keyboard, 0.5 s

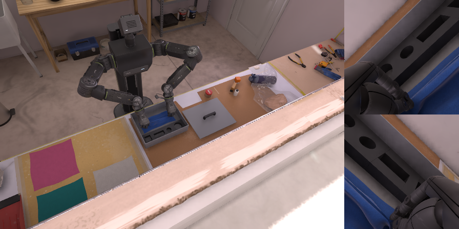R -90 1209 722, 3 100 2, 51 0 -86, 0, tips 11 36 103, 18 41 105, 2 43 106, -11 38 102, -23 40 91. L 63 1207 813, -3 100 -1, -42 0 91, 0, tips 13 -42 103, 18 -40 105, 3 -40 104, -11 -38 102, -24 -40 92. Base. Camera 1248, 6 83 56, 100 -7 0

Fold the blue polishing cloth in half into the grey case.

R> a3 f6 w6 L> a3 f7 w7
